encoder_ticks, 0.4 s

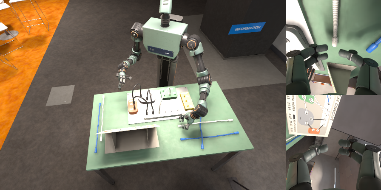R joints -14 11 129 51 -31 -59, 533 -161 284, 90 44 -1, -17 36 92, 23, tips 0 -20 129, 12 19 131, -12 20 131. L joints 14 33 83 57 -91 -149, 508 356 50, 12 -40 -91, 85 52 -12, 23, tips 0 21 130, 12 -20 131, -12 -19 131. Torso joints 750. Base. Camera 1161 375 1188, -54 -30 -78, -44 90 -4
1887,2170,3512,2629,1701,1375,23,0,-20,129,12,19,131,-12,20,131,2205,2424,2991,2691,1007,354,23,0,21,130,12,-20,131,-12,-19,131,750,0,0,2048

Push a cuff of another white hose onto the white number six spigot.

1887,2170,3512,2629,1701,1375,23,0,-20,129,12,19,131,-12,20,131,2201,2390,2952,2652,1041,329,27,0,23,130,12,-22,131,-12,-21,131,750,0,0,2048
